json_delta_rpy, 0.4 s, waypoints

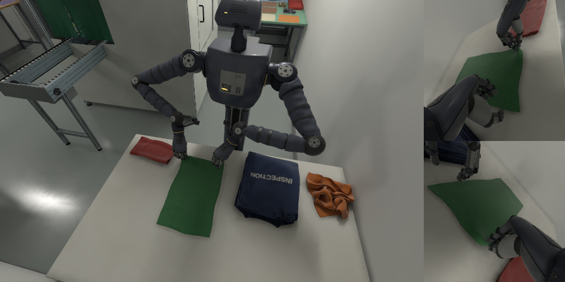R 364 -183 853, 0 0 -100, 89 45 0, 0, tips 15 39 125, 23 52 126, 4 52 126, -12 47 121, -28 49 109. L 349 29 888, -5 6 -100, -74 66 8, 41, tips 15 -19 124, 21 -75 125, 4 -75 125, -13 -75 122, -27 -77 109. Base. Camera 960 198 1767, -62 -23 -75, -33 94 -1

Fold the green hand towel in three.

{"right": {"position": {"x": -0.2, "y": -0.3, "z": 0.0}, "thumb": {"thumb_x": 5.0, "thumb_y": 36.7, "thumb_z": -19.3}, "index": {"index_x": -4.2, "index_y": -22.0, "index_z": -10.3}, "middle": {"middle_x": 0.7, "middle_y": -10.5, "middle_z": -6.4}, "ring": {"ring_x": 0.0, "ring_y": -0.1, "ring_z": 0.0}}, "left": {"position": {"x": -2.5, "y": -6.5, "z": -14.9}, "rotation": {"roll": -2.3, "pitch": -2.7, "yaw": 16.8}, "thumb": {"thumb_x": -0.2, "thumb_y": 0.2, "thumb_z": 0.0}, "index": {"index_x": 0.2, "index_y": -0.5, "index_z": 0.4}, "ring": {"ring_x": 0.4, "ring_y": 0.5, "ring_z": -0.2}, "little": {"little_x": -0.3, "little_y": 0.1, "little_z": 0.2}}}
